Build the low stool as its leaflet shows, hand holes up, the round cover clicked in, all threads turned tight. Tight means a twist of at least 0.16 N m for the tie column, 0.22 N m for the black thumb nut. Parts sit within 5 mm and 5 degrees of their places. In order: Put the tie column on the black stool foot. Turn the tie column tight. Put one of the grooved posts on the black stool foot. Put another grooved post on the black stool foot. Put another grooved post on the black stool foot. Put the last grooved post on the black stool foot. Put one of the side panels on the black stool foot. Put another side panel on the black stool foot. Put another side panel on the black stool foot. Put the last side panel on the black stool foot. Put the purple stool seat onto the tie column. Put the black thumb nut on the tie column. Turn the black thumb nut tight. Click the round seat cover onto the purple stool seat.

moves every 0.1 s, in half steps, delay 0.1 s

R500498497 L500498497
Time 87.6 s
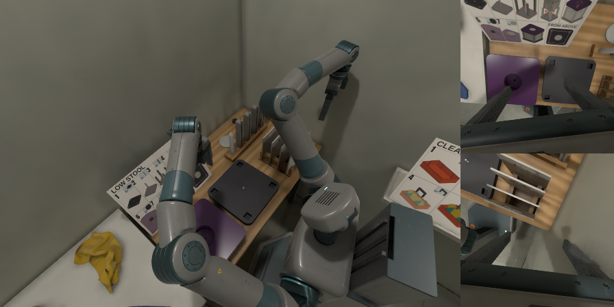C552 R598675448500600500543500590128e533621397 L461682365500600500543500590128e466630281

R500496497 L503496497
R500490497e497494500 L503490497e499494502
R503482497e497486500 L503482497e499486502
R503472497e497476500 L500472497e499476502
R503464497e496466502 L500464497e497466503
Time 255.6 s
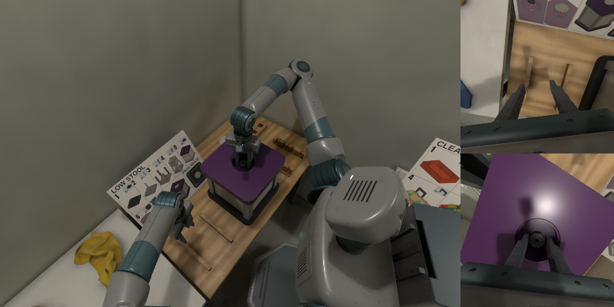C552 R503699391500600500405500532042e561632453 L444724326500600500534500594060e440633244

R500498497500396500500
R500498497500374500500e491512502
R502498496500364500500
R502498496500362500500
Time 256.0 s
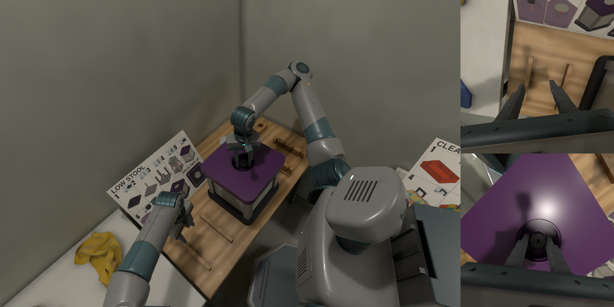C552 R503699391500600500401500487042e560634453 L444724326500600500534500594060e440634244

R502498496500360500500e493512503
R502498496500360500500
R502498496498360501500
R502498496500360500500e493512503
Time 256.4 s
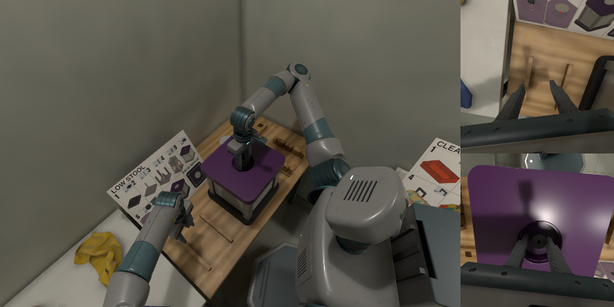C552 R502699391500600500439500421042e559636454 L444724326500600500534500594060e440633244

R503498497500362500500
R502498496500362500500
R501496494500360500500e491510502
R500498497500360500500
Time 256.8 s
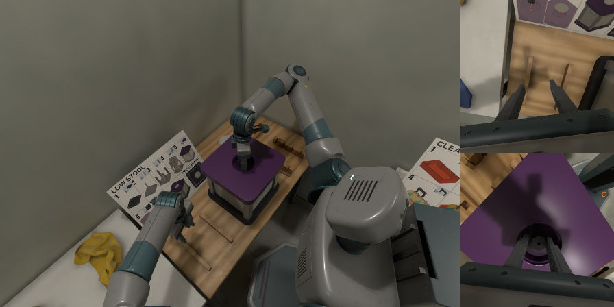C552 R503699390501600500522500402042e558638454 L444724326500600500534500594060e440633244

R500496497500360500500
R502498496500362500500e495510504
R502498496498362501500
R502498496500360500500
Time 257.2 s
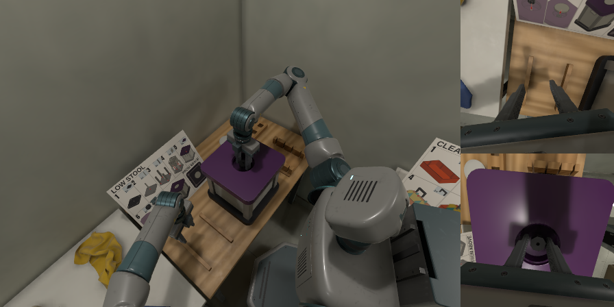C552 R503699390500600500585500447042e557640454 L444724326500600500534500594060e440633244

R502498496500360500500
R500498497500360500500e489512499
R500498497500360500500
R499498496500360500500
